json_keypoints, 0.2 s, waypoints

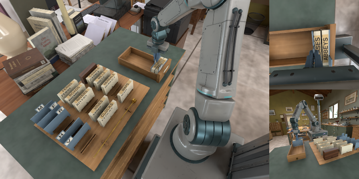R 391 -362 106, -2 0 -100, -100 4 2, 3. Base. Camera 156 260 697, 32 -50 -81, -86 -52 -2
{"arm": {"points": [393.6, -361.1, 225.6, 402.2, -362.0, 105.3, 379.2, -361.2, 105.9]}, "base": [0.0, 0.0, 0.000]}

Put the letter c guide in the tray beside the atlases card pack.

{"arm": {"points": [387.3, -360.9, 225.5, 396.4, -362.2, 105.5, 376.4, -361.4, 105.6]}, "base": [0.1, 0.0, 0.000]}
